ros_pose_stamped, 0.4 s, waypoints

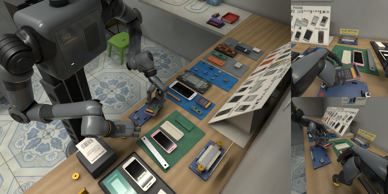R 368 -67 77, -25 41 -88, 86 52 0, 43, tips 17 17 123, 26 77 124, 6 77 124, -15 77 121. L 402 119 83, 10 -57 -81, -96 -28 8, 23, tips 15 -20 123, 26 -73 125, 6 -45 64, -14 -43 56. Base. Camera 682 -429 819, -35 57 -75, 84 54 2
right_pose: {position: {x: 0.3684, y: -0.0668, z: 0.0772}, orientation: {x: -0.477, y: -0.844, z: -0.121, w: 0.214}}
right_gripper: {position: 0.0432}
right_thumb: {thumb_x: 0.0167, thumb_y: 0.0173, thumb_z: 0.1232}
right_index: {index_x: 0.0262, index_y: 0.0766, index_z: 0.1245}
right_middle: {middle_x: 0.0056, middle_y: 0.0774, middle_z: 0.1241}
right_ring: {ring_x: -0.0153, ring_y: 0.0773, ring_z: 0.1212}
left_pose: {position: {x: 0.4024, y: 0.1188, z: 0.0832}, orientation: {x: 0.768, y: -0.563, z: 0.219, w: 0.214}}
left_gripper: {position: 0.0226}
left_thumb: {thumb_x: 0.0153, thumb_y: -0.0202, thumb_z: 0.1234}
left_index: {index_x: 0.0259, index_y: -0.0731, index_z: 0.1247}
left_middle: {middle_x: 0.0056, middle_y: -0.0453, middle_z: 0.0635}
left_ring: {ring_x: -0.0136, ring_y: -0.0428, ring_z: 0.0563}
base: {forward: 0.0000, left: 0.0000, turn_left: 0.000}

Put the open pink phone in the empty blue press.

right_pose: {position: {x: 0.3686, y: -0.0673, z: 0.0773}, orientation: {x: -0.477, y: -0.844, z: -0.121, w: 0.214}}
right_gripper: {position: 0.0436}
right_thumb: {thumb_x: 0.0166, thumb_y: 0.0170, thumb_z: 0.1233}
right_index: {index_x: 0.0261, index_y: 0.0768, index_z: 0.1245}
right_middle: {middle_x: 0.0056, middle_y: 0.0776, middle_z: 0.1242}
right_ring: {ring_x: -0.0156, ring_y: 0.0770, ring_z: 0.1212}
left_pose: {position: {x: 0.3644, y: 0.1140, z: 0.0604}, orientation: {x: 0.673, y: -0.672, z: 0.186, w: 0.246}}
left_gripper: {position: 0.0072}
left_thumb: {thumb_x: 0.0180, thumb_y: -0.0361, thumb_z: 0.1203}
left_index: {index_x: 0.0249, index_y: -0.0573, index_z: 0.1208}
left_ring: {ring_x: -0.0134, ring_y: -0.0430, ring_z: 0.0568}
